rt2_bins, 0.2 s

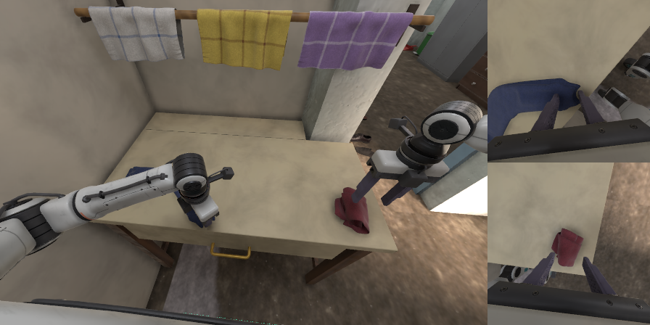R 443 -320 888, 0 1 -100, 0 -100 -1, 71. L 388 161 797, 10 10 -99, -72 -68 -14, 48. Base. Head 6 49. Camera 148 8 1339, 66 7 -75, 10 -100 0

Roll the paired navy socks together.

0 128 128 128 128 128 128 114 129 129 128 128 128 128 181 128 128 128 128 128
